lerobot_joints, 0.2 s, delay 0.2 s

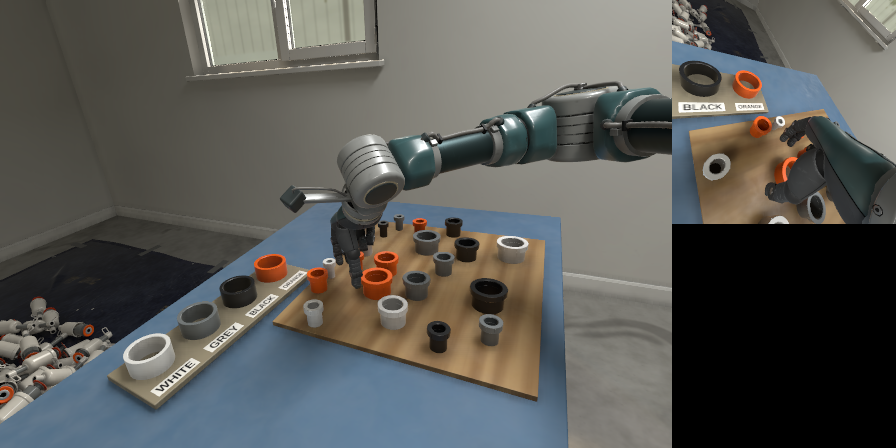R joints 63 74 -69 107 45 -91 96, 504 -430 75, 0 0 -100, 43 -90 0, 66, tips 15 6 124, 24 87 125, 6 87 125, -10 40 66, -22 39 60. Torso joints 635. Base. Camera 376 124 406, 23 -89 -40, -97 -22 -9
{"j1.pos": 63.2, "j2.pos": 74.4, "j3.pos": -69.3, "j4.pos": 106.8, "j5.pos": 44.9, "j6.pos": -91.4, "j7.pos": 96.4, "grip.pos": 68, "thumb_x.pos": 15.1, "thumb_y.pos": 6.3, "thumb_z.pos": 124.3, "index_x.pos": 23.6, "index_y.pos": 86.7, "index_z.pos": 125.4, "middle_x.pos": 5.9, "middle_y.pos": 87.2, "middle_z.pos": 125.4, "ring_x.pos": -10.1, "ring_y.pos": 40.2, "ring_z.pos": 66.3, "little_x.pos": -21.7, "little_y.pos": 38.9, "little_z.pos": 59.9, "t1.pos": 634.8, "forward.pos": 0.0, "left.pos": 0.0, "turn_left.pos": 0.0}

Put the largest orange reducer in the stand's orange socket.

{"j1.pos": 60.9, "j2.pos": 82.3, "j3.pos": -69.1, "j4.pos": 111.7, "j5.pos": 46.0, "j6.pos": -85.9, "j7.pos": 94.5, "grip.pos": 69, "thumb_x.pos": 15.2, "thumb_y.pos": 6.1, "thumb_z.pos": 124.3, "index_x.pos": 23.6, "index_y.pos": 86.9, "index_z.pos": 125.4, "middle_x.pos": 6.0, "middle_y.pos": 87.0, "middle_z.pos": 125.3, "ring_x.pos": -10.2, "ring_y.pos": 40.3, "ring_z.pos": 65.5, "little_x.pos": -21.4, "little_y.pos": 38.9, "little_z.pos": 60.0, "t1.pos": 634.8, "forward.pos": -0.1, "left.pos": 0.0, "turn_left.pos": 0.0}
